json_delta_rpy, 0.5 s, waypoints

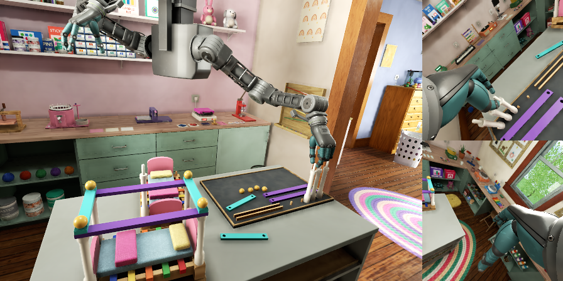R 544 49 517, 0 0 -100, 100 0 0, 96, tips 15 -12 123, 21 106 124, 4 106 125, -13 107 122. L 156 821 178, 0 0 -100, -73 -69 0, 9, tips 15 -30 124, 15 -64 125, 7 -43 74, -10 -40 66. Base. Camera 1006 909 507, -79 -51 -34, -56 82 6

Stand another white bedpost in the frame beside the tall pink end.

{"right": {"position": {"x": 0.2, "y": 0.0, "z": -0.2}}, "left": {"position": {"x": -0.3, "y": 0.5, "z": -18.4}, "grip": 0.10, "thumb": {"thumb_x": 0.0, "thumb_y": -0.3, "thumb_z": 0.1}, "index": {"index_x": -0.1, "index_y": 0.5, "index_z": -0.1}, "middle": {"middle_x": 0.0, "middle_y": 0.1, "middle_z": 0.0}, "ring": {"ring_x": 0.0, "ring_y": 0.2, "ring_z": -0.1}}}
